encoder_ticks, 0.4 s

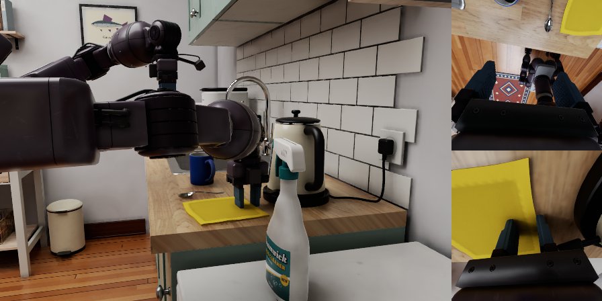R joints 114 20 -87 53 -82 82 -41, 766 84 926, 0 -1 -100, 99 11 -1, 32. L joints 132 88 -85 111 116 -98 53, 586 277 1186, 0 0 -100, 0 -100 0, 94. Torso joints 149. Camera 515 -726 1200, 23 96 -17, 97 -23 0
3344,2279,1063,2651,1118,2977,1587,32,3555,3048,1080,3313,3371,938,2648,94,149

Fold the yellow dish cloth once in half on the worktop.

3344,2279,1063,2651,1118,2976,1587,22,3556,3048,1080,3313,3371,937,2647,94,148
